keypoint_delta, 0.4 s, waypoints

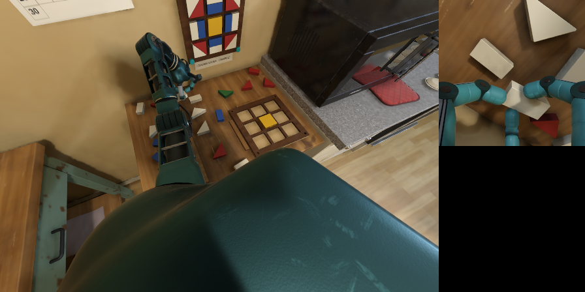R -162 517 540, 0 100 0, -81 0 -59, 27, tips 0 -17 132, 21 12 136, -21 12 137. Base. Head -46 62. Camera 567, 0 89 46, 100 0 0

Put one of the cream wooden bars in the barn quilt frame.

R604482487488500488512499510t500502499i485491490m515491489 B500500500
